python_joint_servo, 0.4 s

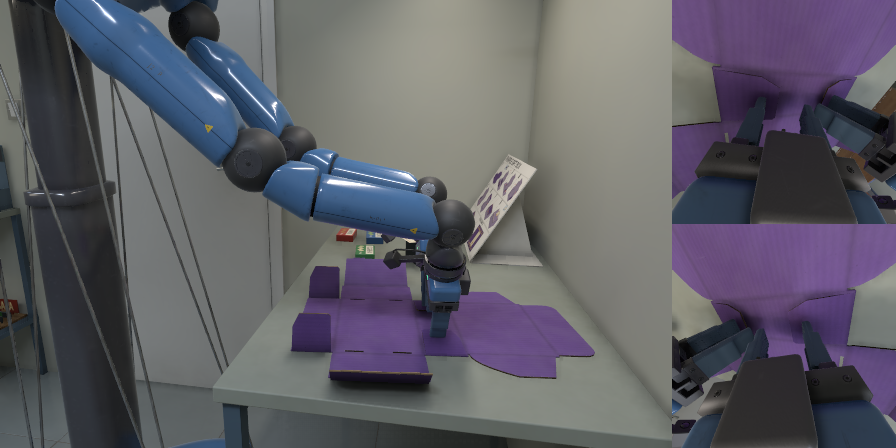R joints -6 39 40 24 -78 -2, 631 -67 35, -2 40 -92, 5 -92 -40, 50. L joints -11 37 43 24 -75 9, 627 16 35, 3 -40 -92, 5 -91 40, 51. Torso joints 756. Base. Camera 544 -873 412, -12 96 -24, 99 12 0
right.servo_j([-0.107, 0.673, 0.697, 0.418, -1.362, -0.030])
right.gripper.move(0.050)
left.servo_j([-0.200, 0.641, 0.754, 0.414, -1.304, 0.161])
left.gripper.move(0.051)
torso.move(0.756)
base.move(0.000, 0.000, 0.000)

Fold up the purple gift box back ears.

right.servo_j([-0.099, 0.658, 0.760, 0.414, -1.412, -0.044])
left.servo_j([-0.193, 0.613, 0.841, 0.409, -1.354, 0.161])
left.gripper.move(0.050)
